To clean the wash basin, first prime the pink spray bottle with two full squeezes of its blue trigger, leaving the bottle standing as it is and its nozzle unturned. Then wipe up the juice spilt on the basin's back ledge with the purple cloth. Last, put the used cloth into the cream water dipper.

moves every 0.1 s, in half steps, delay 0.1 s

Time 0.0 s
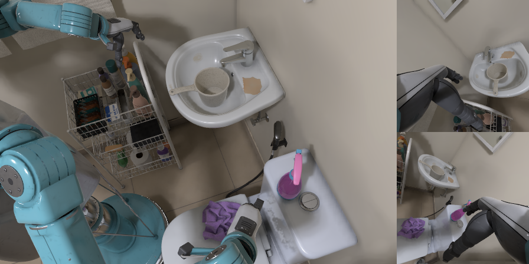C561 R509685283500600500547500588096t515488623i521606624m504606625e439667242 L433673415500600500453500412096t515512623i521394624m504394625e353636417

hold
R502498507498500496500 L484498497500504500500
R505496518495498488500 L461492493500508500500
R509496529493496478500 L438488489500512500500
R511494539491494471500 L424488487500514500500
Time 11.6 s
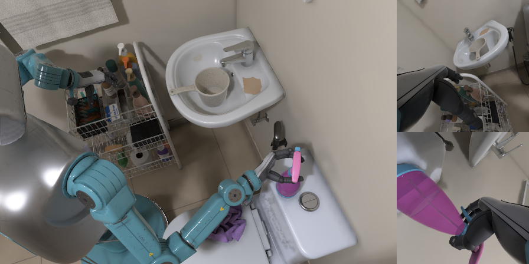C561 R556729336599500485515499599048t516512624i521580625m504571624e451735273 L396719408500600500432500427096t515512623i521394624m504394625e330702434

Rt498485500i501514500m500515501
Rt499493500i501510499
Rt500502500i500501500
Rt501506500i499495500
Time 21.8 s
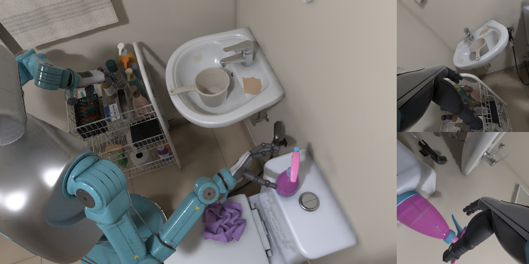C561 R535730337598504483517498598096t515488623i521606624m504606625e436738272 L396719408500600500432500427096t515512623i521394624m504394625e330702434

R457512493518514529500e478500500
R468514493518514529500e497496492
R473512491520514530500e506494490
R475512492520514530500e503500499
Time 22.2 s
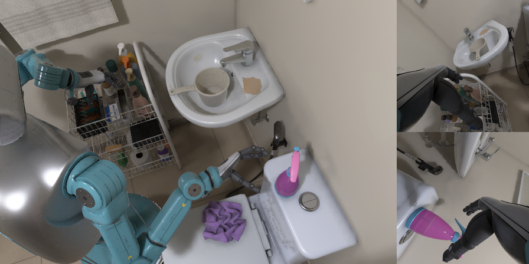C561 R526733335593527475528490595096t515488623i521606624m504606625e430738272 L396719408500600500432500427096t515512623i521394624m504394625e329702433

R474512494518514529500e500504506
R473512493518516529500e506500500
R473512491520516530500e510498498
R476514490520516530500e502504505
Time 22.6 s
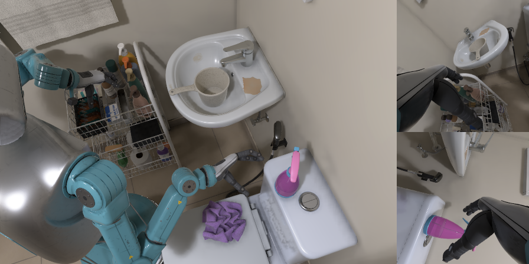C561 R520737334582550471541484590096t515488623i521606624m504606625e430738272 L396719408500600500432500427096t515512623i521394624m504394625e329702434

R476516490520514530500e498506510
R477522493518514529500e503500497
R478532491518514529500e501496492
R479542489520514530500e493496491
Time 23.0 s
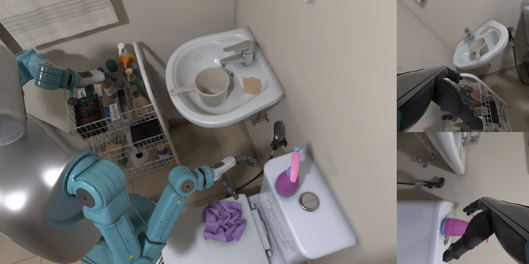C561 R514742332565570472554482582096t515488623i521606624m504606625e431738272 L396719408500600500432500427096t515512623i521394624m504394625e330702434

R479552489520516530500e494492484
R480556490518516529500e490492487
R480556490518514529500e492490484
R480556490520514530500e493488480
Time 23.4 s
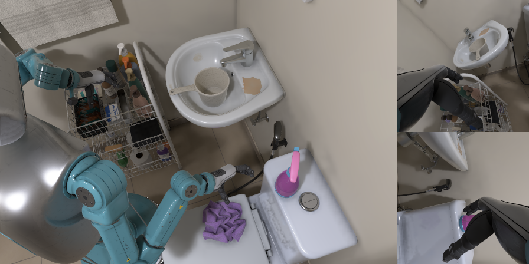C561 R509753330545586477567484573096t515488623i521606624m504606625e429737269 L396719408500600500432500427096t515512623i521394624m504394625e330702434

R481558488520514530500e492490484
R481558488518514529500e496486479
R481558488518514529500e496486479
R480558490520514530500e490490487
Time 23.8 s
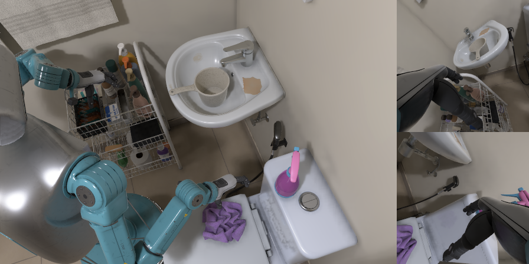C561 R504766328523596486577490563096t515488623i521606624m504606625e428735265 L396719408500600500432500427096t515512623i521394624m504394625e330702434

R479564487520516530500e485496494
R480574490517514527500e495490487
R482592490512508518500e496492490
R486604492507504509500e494498498
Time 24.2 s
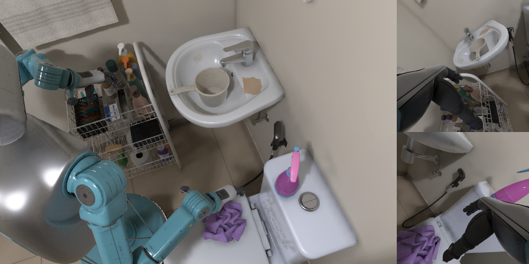C561 R499781326503600498584499554096t515488623i521606624m504606625e426733263 L396719408500600500432500427096t515512623i521394624m504394625e330702434

R487610495e500504504
R488608497e501510513
R489608495
R488598497e508516523
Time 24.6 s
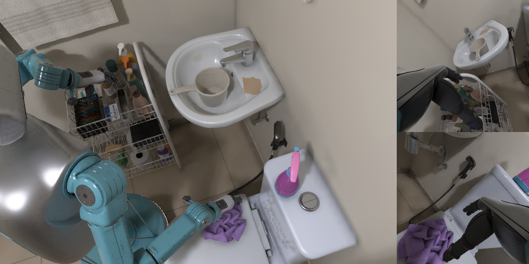C561 R496804325500600500585500553096t515488623i521606624m504606625e426733264 L396719408500600500432500427096t515512623i521394624m504394625e330702434

R492574499e515510515
R496546498
R498520499
R498506499
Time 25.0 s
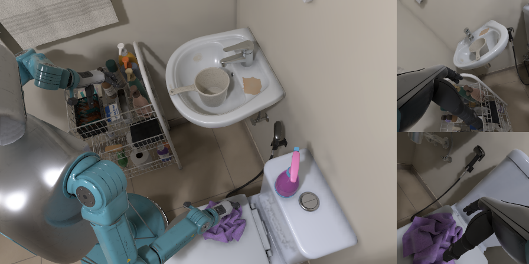C561 R495819324500600500585500553096t515488623i521606624m504606625e428736268 L396719408500600500432500427096t515512623i521394624m504394625e330702434

hold
hold
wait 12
R500520500
R500544500
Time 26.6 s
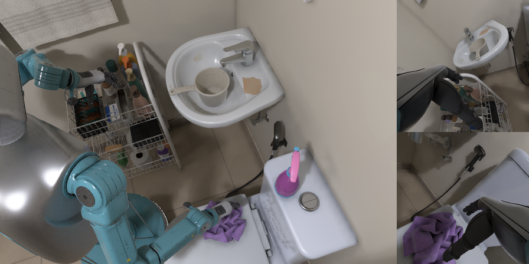C561 R495819324500600500585500553096t515488623i521606624m504606625e428736268 L396719408500600500432500427096t515512623i521394624m504394625e330702434

R499566502
R497576501
R497570501
R497560501
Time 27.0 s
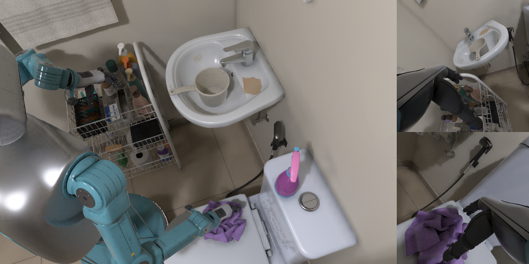C561 R494831324500600500585500553096t515488623i521606624m504606625e430740274 L396719408500600500432500427096t515512623i521394624m504394625e330702434

R500552500
R500548500
R500540500
R500534500
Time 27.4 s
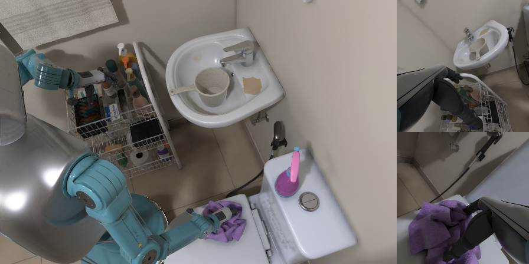C561 R494843325500600500585500553096t515488623i521606624m504606625e435743282 L396719408500600500432500427096t515512623i521394624m504394625e330702434

R501520498
hold
hold
hold
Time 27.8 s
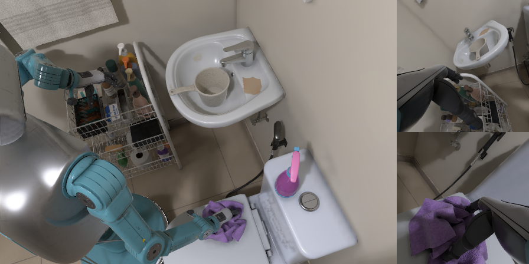C561 R495847325501600501584498554096t515488623i521606624m505607624e437744285 L396719408500600500432500427096t515512623i521394624m504394625e330702434

Rm499499501
Rt500509501i500496501m499494501
Rt500510501m500493501
Rt500509501i500495501
Rt500507501i500493501m500493501
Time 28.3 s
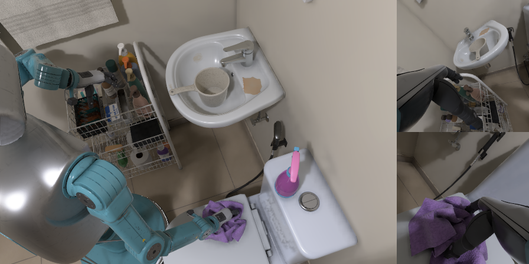C561 R495847325502600501584498554095t515494624i521603625m504606624e437744286 L396719408500600500432500427096t515512623i521394624m504394625e330702434

Rt500507500m500493501
hold
Rt500505500i501496500m500493501
Rt500507500
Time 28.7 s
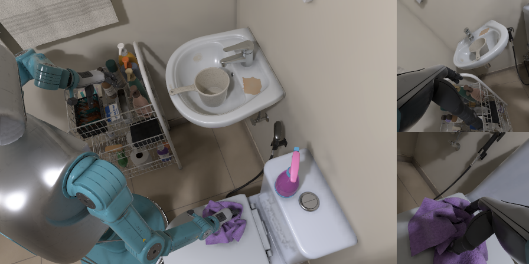C561 R495847325502600501584498553082t515503624i521597626m505602624e437744286 L396719408500600500432500427096t515512623i521394624m504394625e330702434

Rt500508501i500497500m500493501
Rt500507500i500496500
Rt500505500i500496500m500494501
Ri500496500m500494501
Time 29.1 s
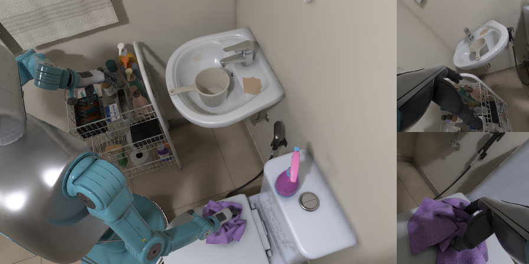C561 R495847325502600501584498553072t515510625i521594626m505599625e437744286 L396719408500600500432500427096t515512623i521394624m504394625e330702434

Rt500503500i500496500
Ri500496500m500494501
Rt500503500i500496500
Ri500495500m500494501
Rt500502500i500495500
Rt500502500i500495500
Rt500502500i500495500m500495500
Rt500502500i500495500m500495500
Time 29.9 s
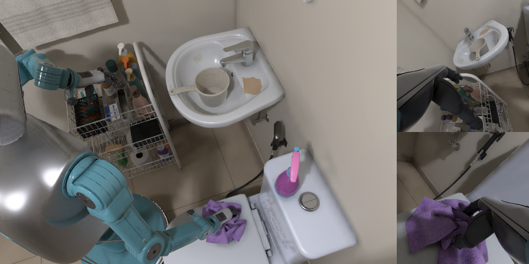C561 R495847325502600501584498553060t515515624i521585625m505595625e437744286 L396719408500600500432500427096t515512623i521394624m504394625e330702434

Rt500502500i500495500m500495500
Rt500502500i500495500m500494501
Rt500503500i500495500
Ri500495500m500494501
Rt500503500i500495500
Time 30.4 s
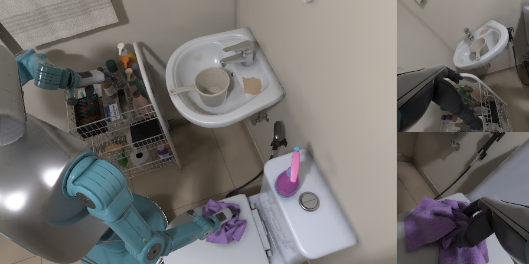C561 R495847325502600501584498553052t515518624i521579626m505590625e437744286 L396719408500600500432500427096t515512623i521394624m504394625e330702434

Rt500503500i500495500m499495501
Ri500494500m499495501
Rt500503500i500494500
Rt500503500i500494500m500495500
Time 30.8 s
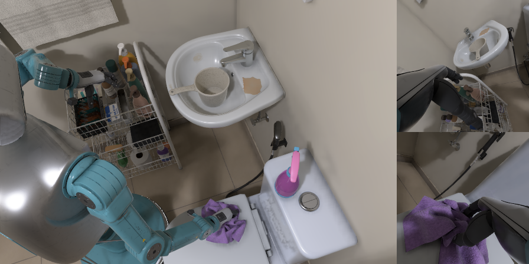C561 R495847325502600501584498553045t515521625i521574626m504586625e437744286 L396719408500600500432500427096t515512623i521394624m504394625e330702434

Rt500503500i500493500m500495500
Rt500504500i500493500
Ri500493500m500496501
Rt500504500i500492500m500496501
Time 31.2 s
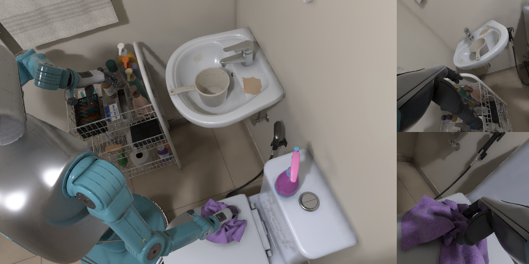C561 R495847325502600501584498553037t515524625i521568626m504582625e437744286 L396719408500600500432500427096t515512623i521394624m504394625e330702434

Rt500504500i500492499m500496501
Rt500505500i500491499m500496501
Rt500505500i500491499m500496501
Rt500506499i500494499m500496500
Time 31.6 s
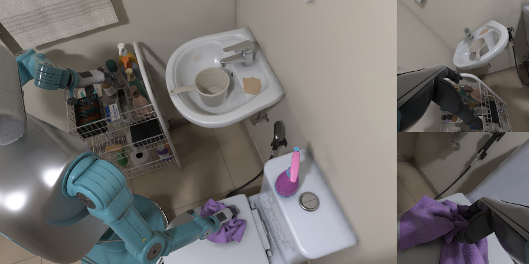C561 R495847325502600501585498553028t515527625i521563626m504577625e437744285 L396719408500600500432500427096t515512623i521394624m504394625e330702434

Rt500506499i500498499m500496500
Rt500506499m500496500
Rt500501500
Rm500497501
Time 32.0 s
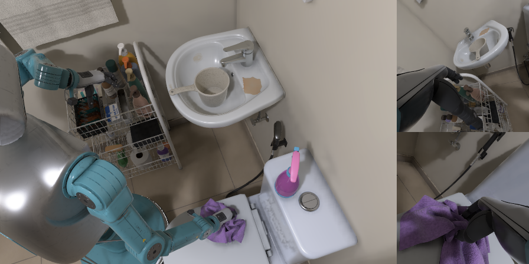C561 R495847325501600501585498553022t515530625i521562626m504572624e437744285 L396719408500600500432500427096t515512623i521394624m504394625e330702434

Rm500497501
Rm500497501
Rm500496501
Rm500496501
Rm500499500
Rt501512497i499492498m500499500
Rt502523493i499485495m500496499
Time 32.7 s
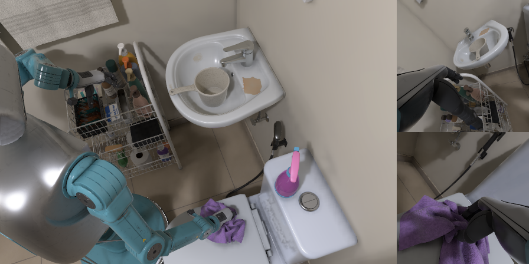C561 R495847325501600501584498553021t515528625i521561626m504568625e437744285 L396719408500600500432500427096t515512623i521394624m504394625e330702434

Rt503532486i499479491m500492497
Rt503530487i499479491m500492498
hold
hold
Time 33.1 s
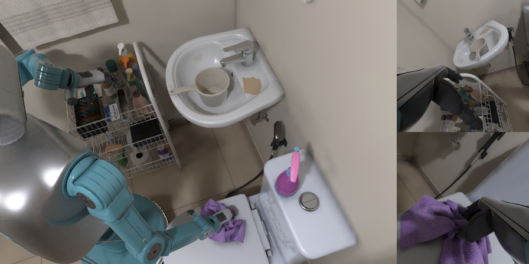C561 R495847325501600501585499553011t516535623i524559625m504564623e437744286 L396719408500600500432500427096t515512623i521394624m504394625e330702434

Rt503527488m500494498
Ri495479491
Rt503528488
Ri498478491
R498504499m501495499
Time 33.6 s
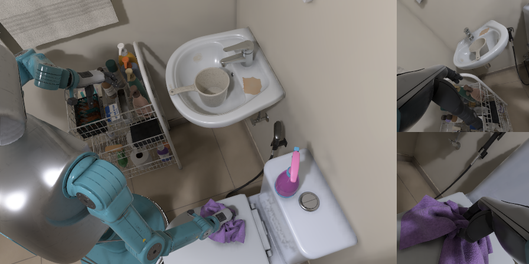C561 R494847325501600501585499553011t512536623i516560625m503563623e437744286 L396719408500600500432500427096t515512623i521394624m504394625e330702434

hold
Rm501494499 L500500500
hold
R497492501i494478491
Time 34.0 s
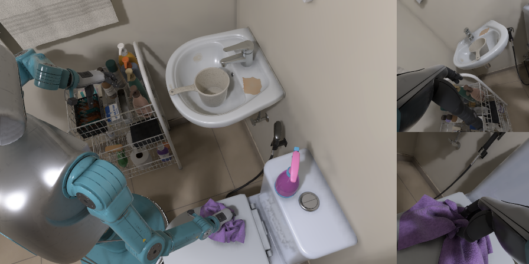C561 R495847325501600500585499553010t515536623i526559626m504563623e437744286 L396719408500600500432500427096t515512623i521394624m504394625e330702434

R497466503m500494498
R501434507t504528488
R504408512
R505398519
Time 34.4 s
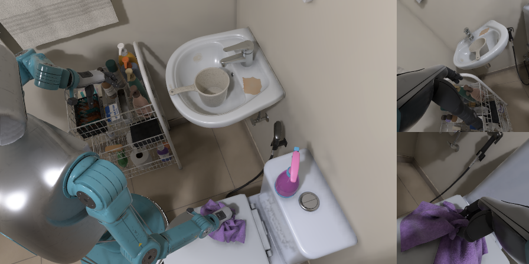C561 R495840325500600500585500553009t515536623i526558626m504563624e433742280 L396719408500600500432500427096t515512623i521394624m504394625e330702434

R507396529t503529487i493478490m500493497
R511398541
R516402550m500493498
R518408555
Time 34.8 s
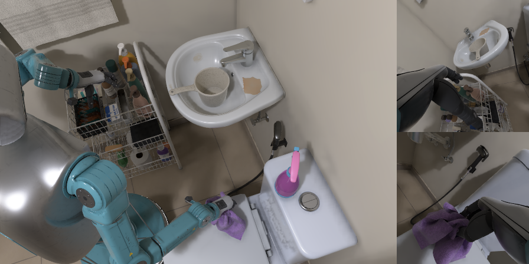C561 R496818331500600500585500553009t515536623i525559626m504562624e428739273 L396719408500600500432500427096t515512623i521394624m504394625e330702434

R519408560i495477490
R517408559
R516406554i496476490
R514404549503498497500m501493497
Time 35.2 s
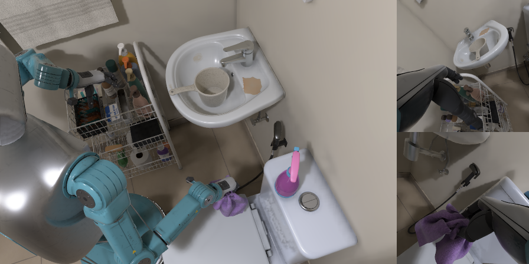C561 R500798343500600500585500553009t513537623i521559626m504562624e431741276 L396719408500600500432500427096t515512623i521394624m504394625e330702434

R513402547504496495500
R513400542505496493500i499475489
R512400540505496493500
R511398537506496492500
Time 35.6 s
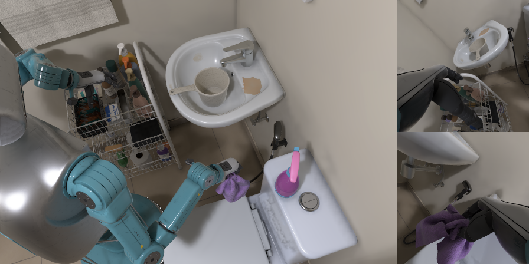C561 R503777354504600503584495555009t512536623i521559626m504562624e438742281 L396719408500600500432500427096t515512623i521394624m504394625e330702434

R511398537506496492500
R511398537506496492500
R510398539506494492500
R510398539506494492500
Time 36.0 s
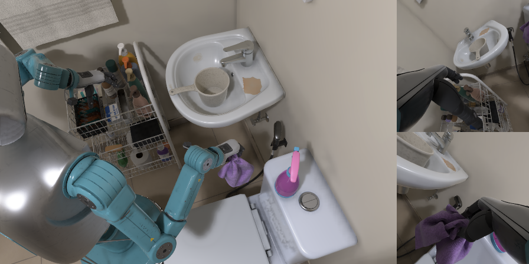C561 R505755361510599507582488556009t513537623i522559627m504562624e448742288 L396719408500600500432500427096t515512623i521394624m504394625e330702434

R511400541506496492500
R514406549505496493500e571476564
R518414562504496495500e573470576
R521426574
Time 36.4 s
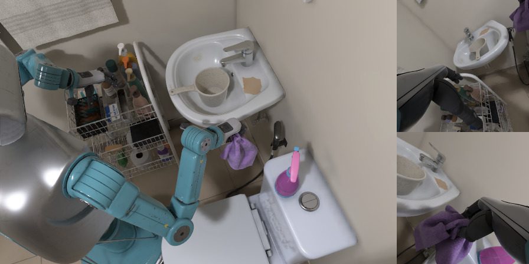C561 R508734371515598511579481559009t513537623i522559627m504563624e462739300 L396719408500600500432500427096t515512623i521394624m504394625e329702434

R524436584503498499500
R527446591
R529456597
R530468601
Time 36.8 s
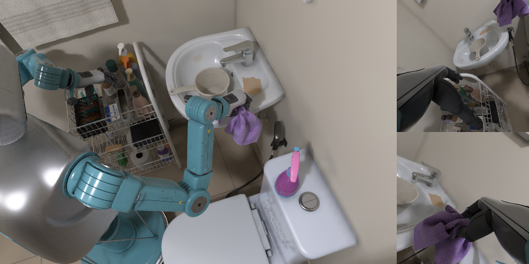C561 R513720388516598512578480559009t513537623i522559627m504563624e474730319 L396719408500600500432500427096t515512623i521394624m504394625e330702434

R530484605
R529498607
R529508607
R530514605
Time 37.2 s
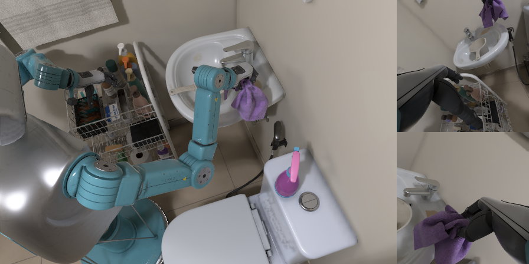C561 R520716410516598512578480559009t513537623i522559627m504563624e477721337 L396719408500600500432500427096t515512623i521394624m504394625e330702434

R529516603
R523514590
R517510568
R511508541
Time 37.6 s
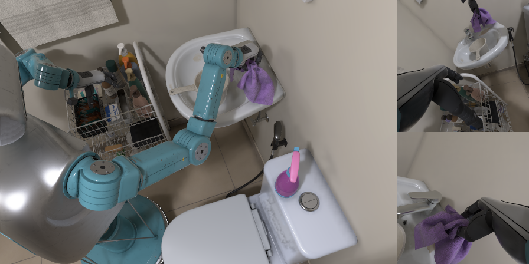C561 R526718431516598512578480559009t513537623i522559627m504563624e475711351 L396719408500600500432500427096t515512623i521394624m504394625e330702434

R503506519
hold
hold
hold
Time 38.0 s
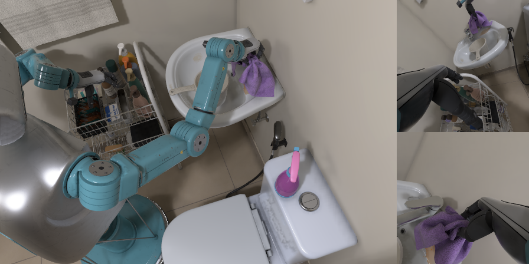C561 R527719436516598513578479559009t513537623i522559627m504563624e474708355 L396719408500600500432500427096t515512623i521394624m504394625e330702434

hold
hold
hold
hold
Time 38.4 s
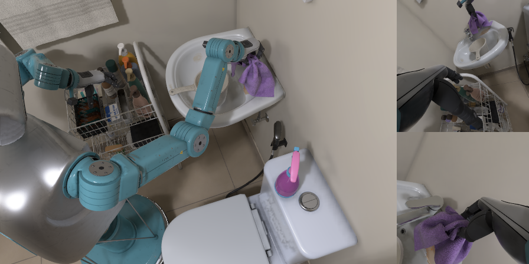C561 R527719436516598513578479559009t513537623i522559627m504563624e474708355 L396719408500600500432500427096t515512623i521394624m504394625e330702434

hold
hold
hold
hold
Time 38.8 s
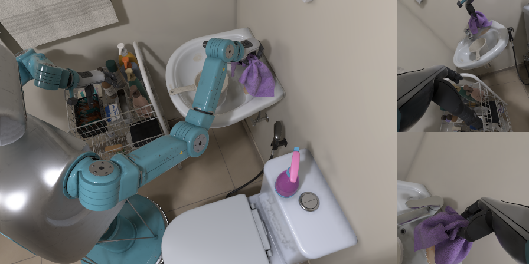C561 R527719436516598513578479559009t513537623i522559627m504563624e474708355 L396719408500600500432500427096t515512623i521394624m504394625e330702434

R502526501
R502556501
R500586500
R500596500
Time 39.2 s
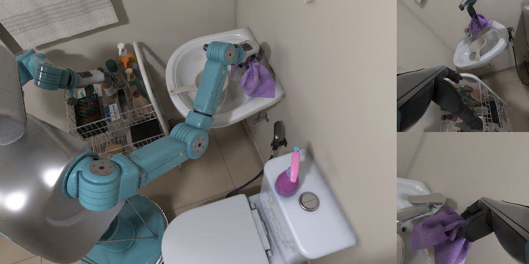C561 R527725436516598513578479559009t513537623i522559627m504563624e474711354 L396719408500600500432500427096t515512623i521394624m504394625e330702434

R498590499
R500574500
R503560497
R506550490
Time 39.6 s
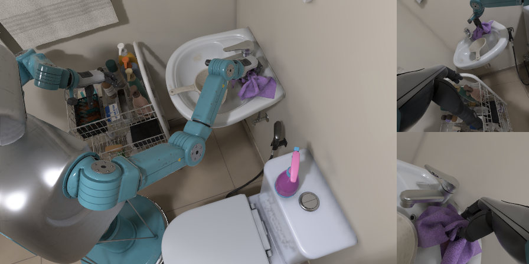C561 R527743436516598513578479559009t513537623i522559627m504563624e471717351 L396719408500600500432500427096t515512623i521394624m504394625e330702434

R516530478
R525510467
R517504459
R500504463i497475489
